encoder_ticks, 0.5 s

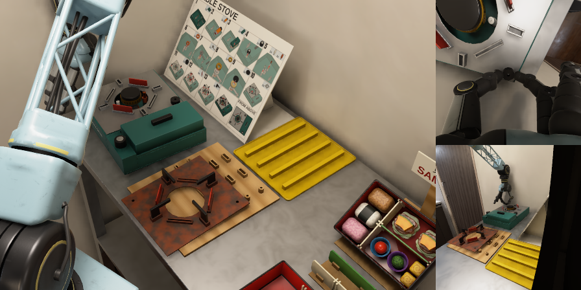R joints -19 58 37 80 -38 55 -108, 659 517 95, -1 0 -100, -99 13 1, 21, tips 0 -23 175, 30 109 169, 0 21 177, -30 108 169. Torso joints 589. Camera -116 -457 969, 61 41 -68, 56 -83 1
1830,2713,2465,2953,1616,2674,821,21,0,-23,175,30,109,169,0,21,177,-30,108,169,589

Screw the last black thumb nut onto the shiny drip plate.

1826,2711,2458,2952,1618,2674,839,22,0,-24,175,30,112,167,0,22,177,-30,111,168,589
